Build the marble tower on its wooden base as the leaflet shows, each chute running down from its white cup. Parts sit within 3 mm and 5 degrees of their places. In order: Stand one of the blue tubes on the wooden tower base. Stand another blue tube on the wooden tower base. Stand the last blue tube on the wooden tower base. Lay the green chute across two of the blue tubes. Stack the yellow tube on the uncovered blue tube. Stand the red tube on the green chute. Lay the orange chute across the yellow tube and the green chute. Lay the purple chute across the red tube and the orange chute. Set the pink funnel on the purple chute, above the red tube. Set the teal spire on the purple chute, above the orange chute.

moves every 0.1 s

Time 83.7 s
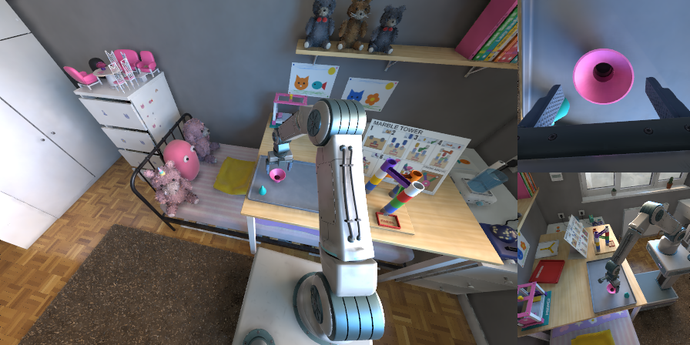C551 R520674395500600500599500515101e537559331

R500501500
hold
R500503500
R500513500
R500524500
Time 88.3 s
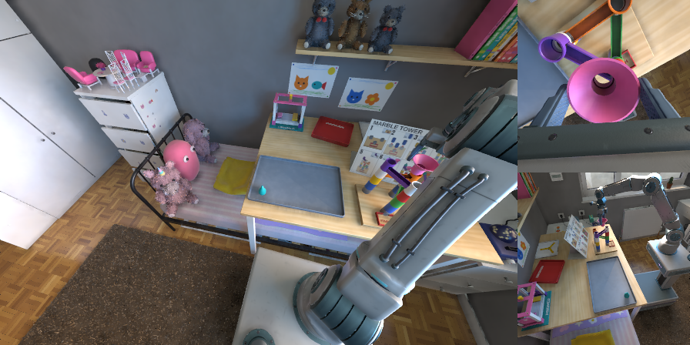C551 R646618356500600500577500437081e582542298

hold
hold
hold
hold
R500503489
R501505479
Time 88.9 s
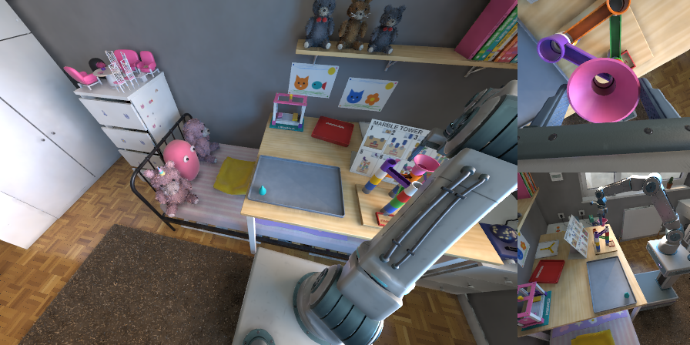C551 R646619355500600500577500437081e582541297

R501506474500500501500
R501508477
R500511485
R500512492499500500500
R500513497
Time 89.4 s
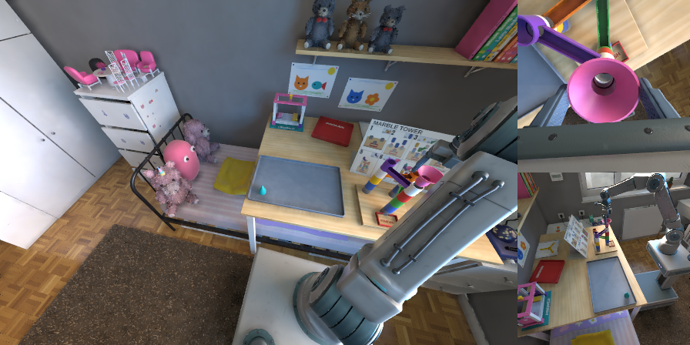C551 R646623346500600500577500437081e581538293

R500513499
R500511500
R500510500
R500507500
hold
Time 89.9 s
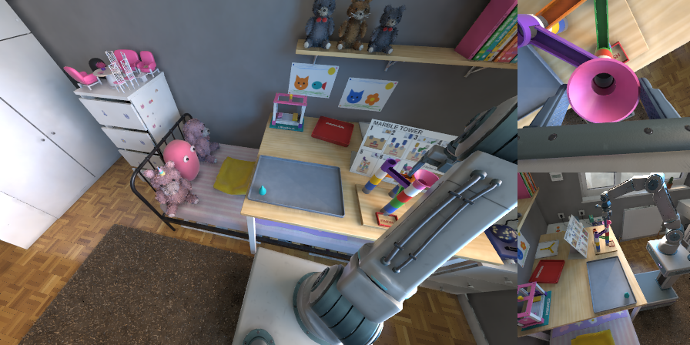C551 R646627345500600499577500437081e582539294

hold
R500503500500500500518
hold
hold
hold
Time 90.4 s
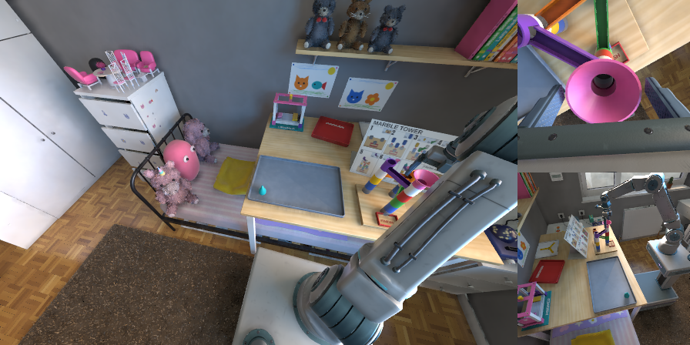C551 R646628345500600499577500437099e582540294

R499492499
R499478500
R490468502
R473469506500498500500
R456482509500495500500
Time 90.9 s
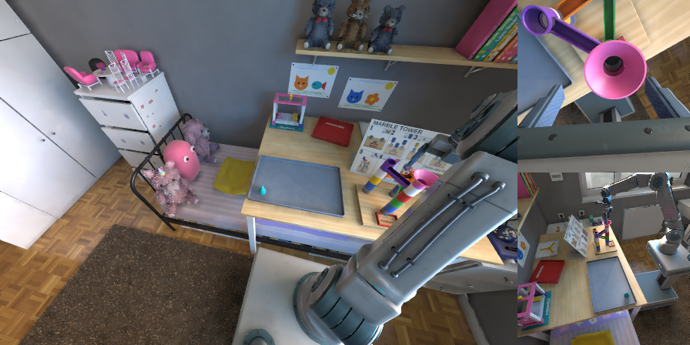C551 R641617346500600500578500438099e577536291

R447499510500492500500
R444512511500489500460
R445519512500488501460
R446522511500489501471
R447524511500489500500
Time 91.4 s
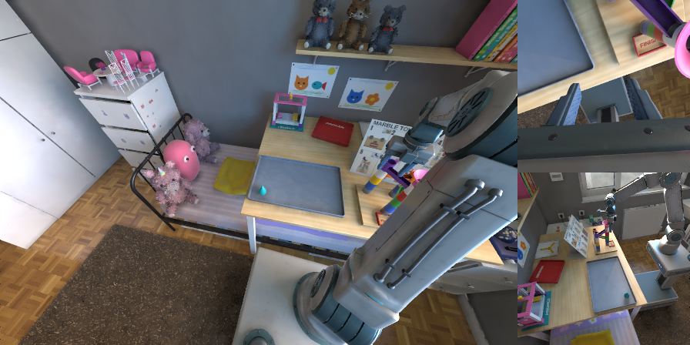C551 R611623352500600500589500454056e565530288

R446523511500489500500
R446523511500489500500
R447524511500489500500
R447524511500488500500
R446524511500488501500e491499504
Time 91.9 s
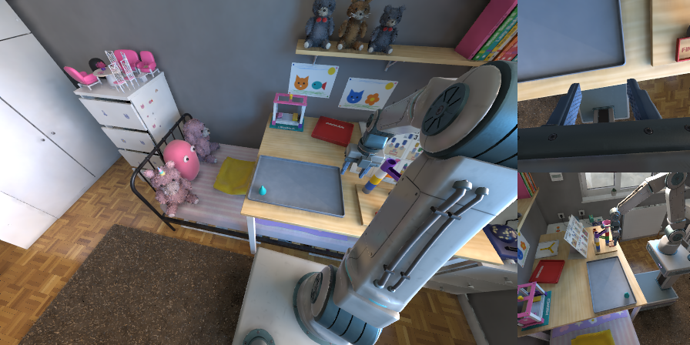C551 R583634358500600499596500473056e558529289

R446523511500489501500e492500506
R447523511500489500500
R446524511500489500500
R447524511500489500500
R447524511501489501500
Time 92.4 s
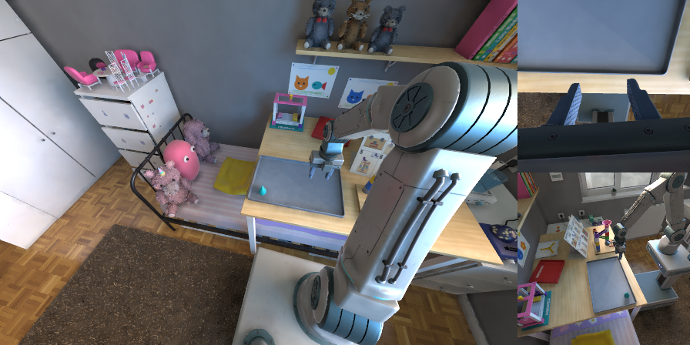C551 R556646363500600499600500492056e553531297

R447523511501488500500
R446523511500488500500
R447523512500489500500
R447524512500489501500
R447524511500489500500
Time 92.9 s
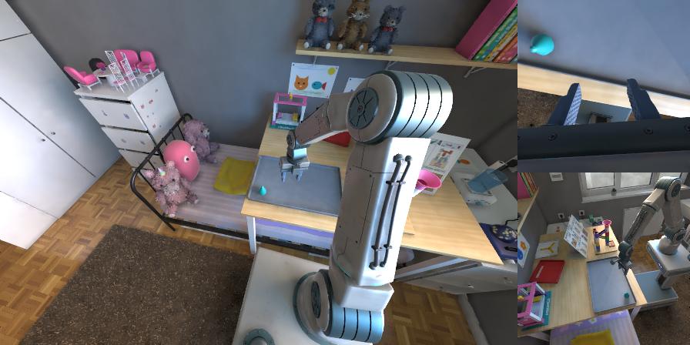C551 R528658369500600499599500513056e545537309

R447524511501489500500
R448525511501489500500
R449526510500489501500
R456526509500490500500
R468524507500494500500
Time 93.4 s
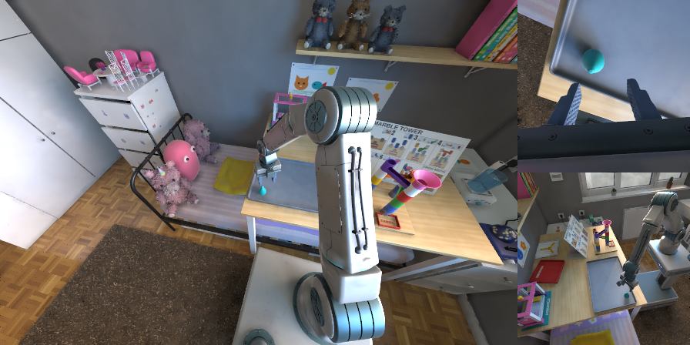C551 R503670374500600500595500531056e532547321

R481517504501497500500
R493509502
R499503500
hold
hold
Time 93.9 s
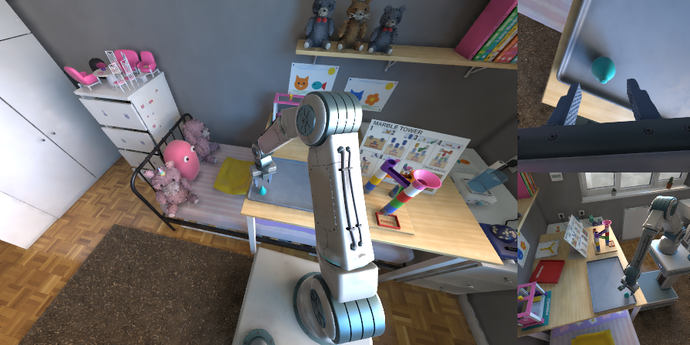C551 R500674374500600500595500532056e529551324

R500514500
R500529500
R500537500
R500535500
R500528500500500501500
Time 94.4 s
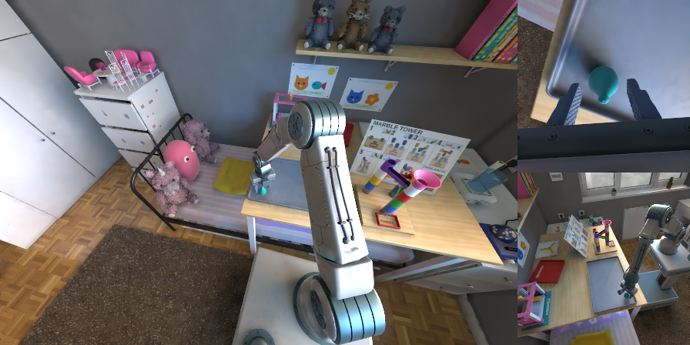C551 R500687374500600500595500532056e526558330

R500521500
R500512500
hold
hold
R500501500500500500473
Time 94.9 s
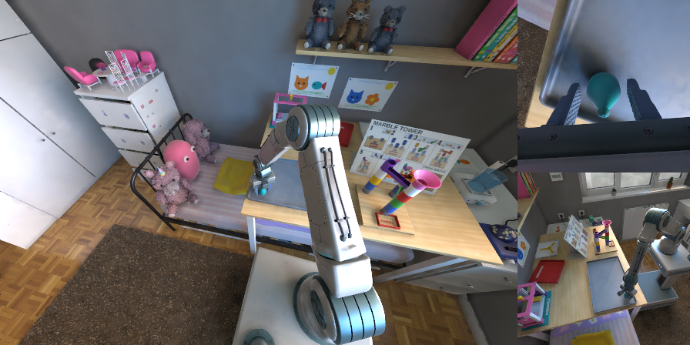C551 R500691374499600500595501532056e526562332

hold
hold
hold
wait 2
R504487500
R511473501
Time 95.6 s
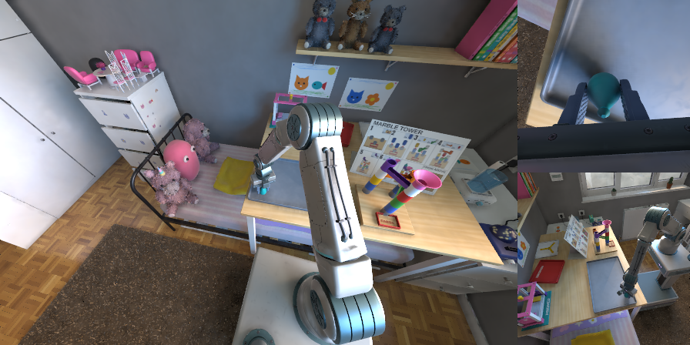C551 R500690374499600500595501532038e526561331

R526464501
R540466501
R548469502
R551472502
R553475503
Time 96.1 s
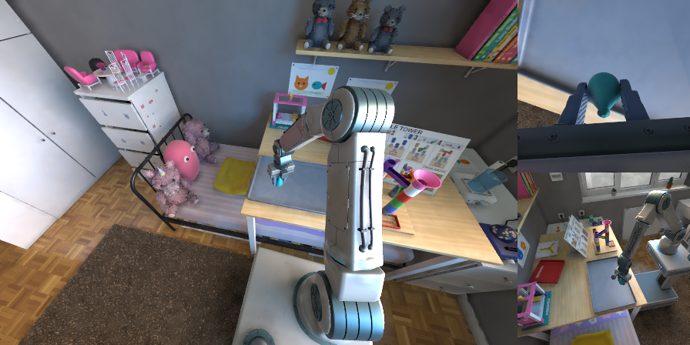C551 R522671376499600500595501532038e541548323

R553476502
R553476502
R553477502
R554477503
R554477503
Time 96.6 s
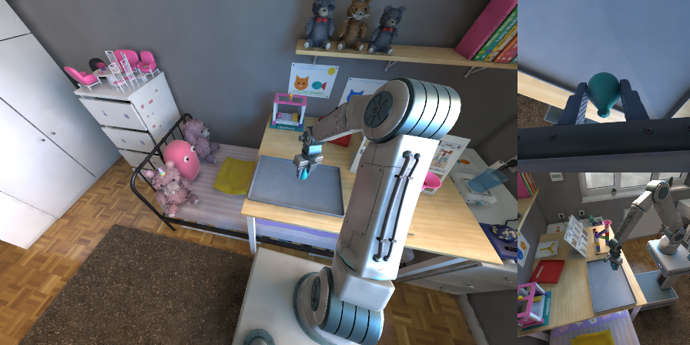C551 R547660377499600500595500533038e555542314

R553476503
R553477502
R553477503
R554477502
R553477502
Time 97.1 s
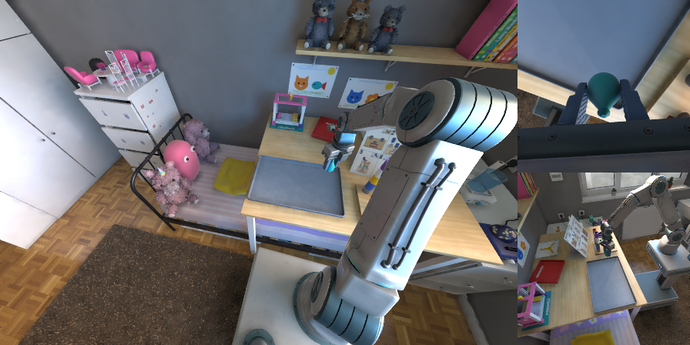C551 R577646378499600500595500533038e566540307

R553477502e520500489
R553477503
R554477503500501500500
R553477503
R553477503
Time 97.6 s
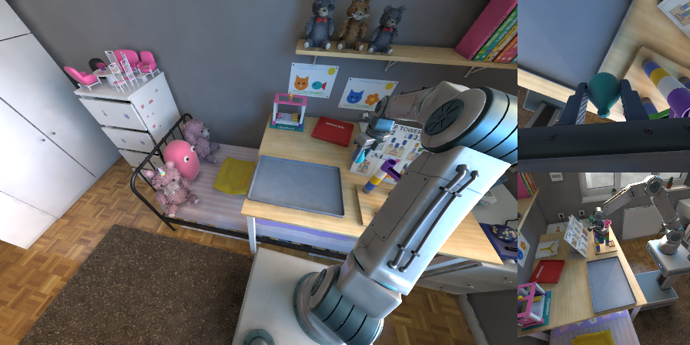C551 R605633380499600500595501532038e576542304

R553479502
R551481502
R543486502
R532492502
R516498501
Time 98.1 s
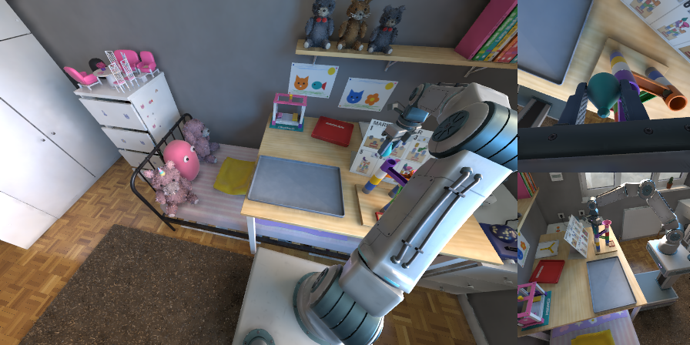C551 R626625381499600500595501532038e586548305

R505500500
hold
hold
R509504495
R518506491
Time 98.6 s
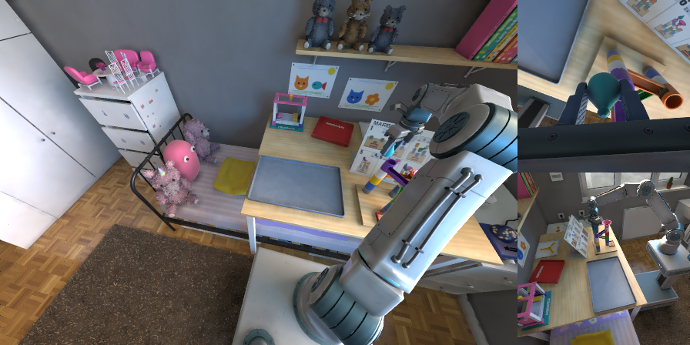C551 R629626380500600500595500532038e587549305

R522507489
R518509491
R511511493
R506513496
R502513498
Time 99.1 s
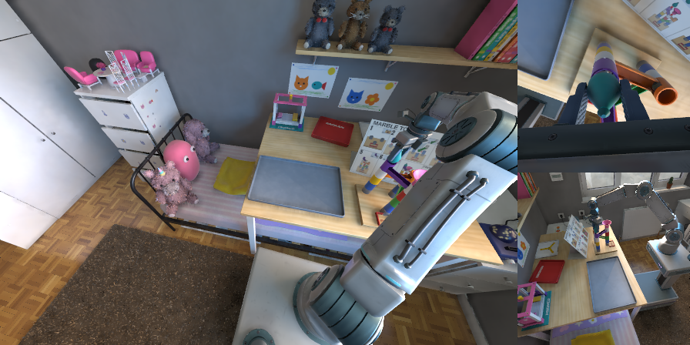C551 R636630377500600500595500532038e591551304

R501512500
R500511500
R500511500499500500500
R499511500
R500509500
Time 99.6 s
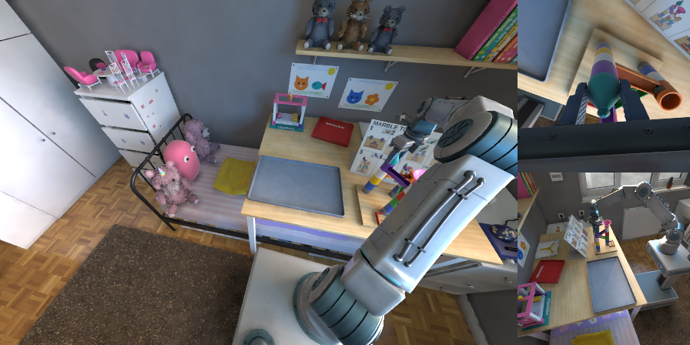C551 R636634377500600500595500532038e592552306

R500510500499500501500
hold
hold
R500506500499500500500
R500502501500500500516
R500501501
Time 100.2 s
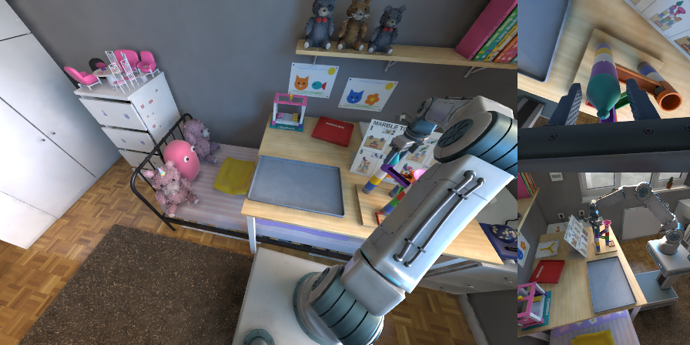C551 R636634377500600500595500532054e592552305

hold
hold
R500499500
R501488498
R503476494
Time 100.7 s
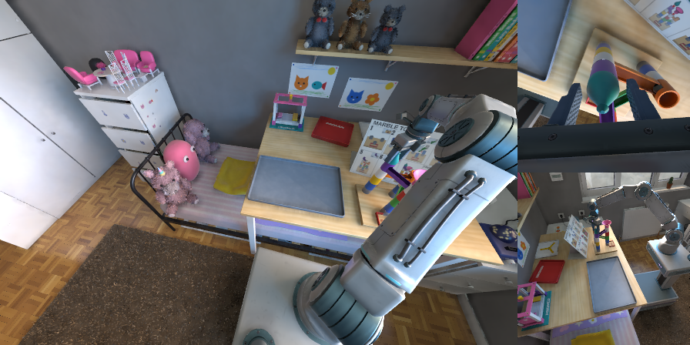C551 R636631376500600500595500532054e591552305

R509470481502500501500
R515471467504501502500
R520476457506502502500
R521481455507502502540
R521485455507501502540
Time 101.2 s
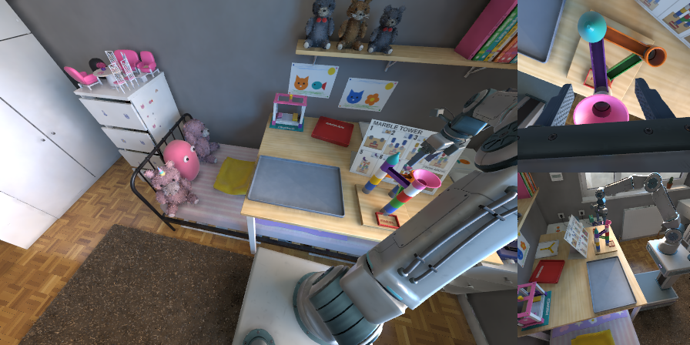C551 R645618358497600509595500530090e590542290

R522487454506501502535
R521488453506502502500
R521488454506502502500
R521488455507502502500
R521488457506501502500
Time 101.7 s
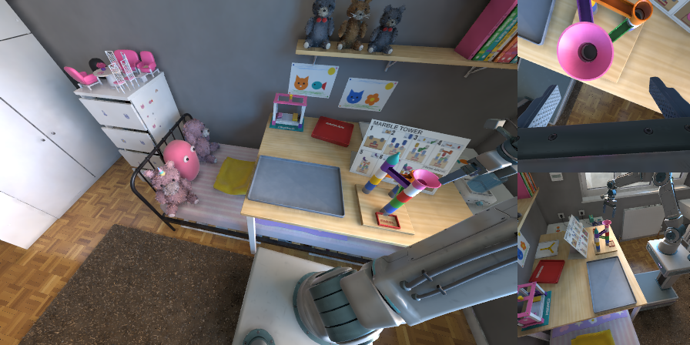C551 R656611335494598521596500527110e590536274

R517491465505501501500
R512494475504501501500
R506498487
R502500495
hold
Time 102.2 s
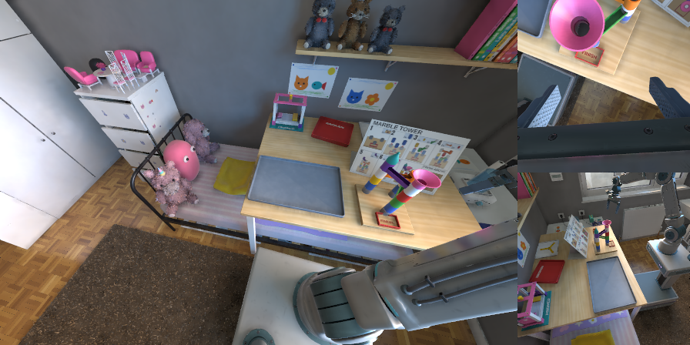C551 R661608326493597525597500526110e590535268

hold
hold
hold
R500501500
hold
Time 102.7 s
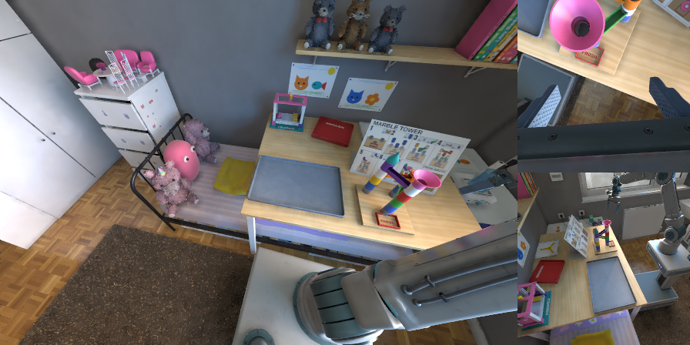C551 R661608326493597525597500526110e590535268

hold
hold
hold
hold
hold
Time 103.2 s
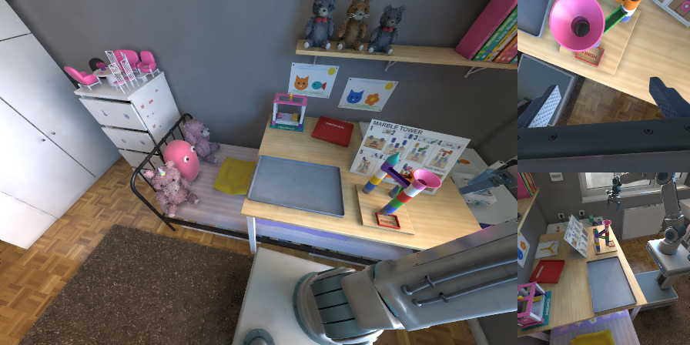C551 R661608326493597525597500526110e590535268

done
